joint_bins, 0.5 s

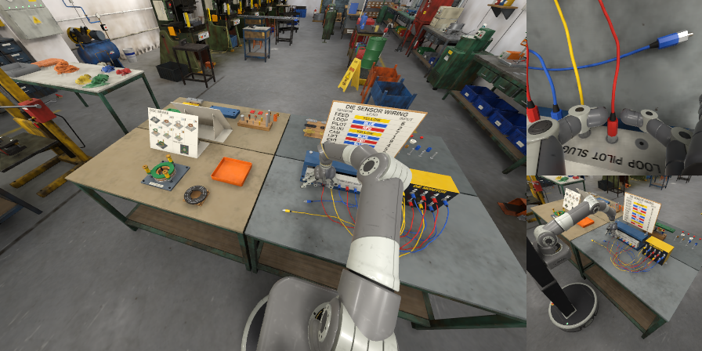R joints 10 67 30 66 -64 69 -79, 755 21 55, 2 -17 -99, 1 99 -17, 16, tips 0 -21 159, 30 121 160, 0 19 160, -30 120 161. Torso joints 841. Base. Camera 16 179 889, 64 19 -74, 29 -96 0

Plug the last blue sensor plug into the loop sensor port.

130 124 129 134 129 127 130 30 128 128 127 128 128 127 128 128 128 128 127 129 128 128 128 128
